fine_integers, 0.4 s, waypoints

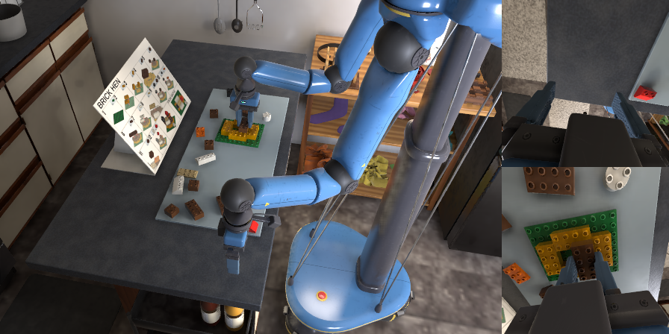R 472 -86 973, 0 0 -100, -100 2 0, 30. L 379 470 998, 0 0 -100, 0 -100 0, 94. Base. Camera 251 1058 1910, 12 -70 -71, -98 -19 2
47197,-8620,97295,21942,-22438,14,3039,37949,46953,99821,31411,-1,20,9400,0,0,0

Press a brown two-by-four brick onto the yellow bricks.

47234,-8708,96081,21941,-22441,11,24,37960,46941,99822,31413,-1,21,9400,-7,2,1
